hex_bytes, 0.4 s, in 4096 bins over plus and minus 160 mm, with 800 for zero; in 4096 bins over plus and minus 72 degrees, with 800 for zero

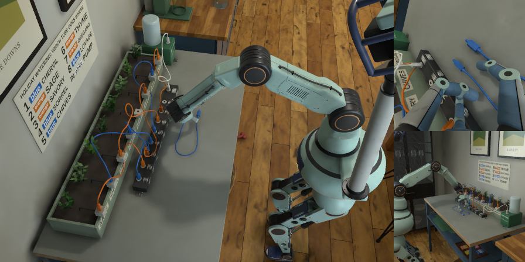R -48 1208 1100, 6 76 65, -5 65 -76, 61, tips 0 26 109, 39 23 146, -39 23 146. Base. Camera 2072, 0 77 64, 100 -1 0

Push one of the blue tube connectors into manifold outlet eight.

800800800800800800B4B80080080078B7BA8218777B9820800800800
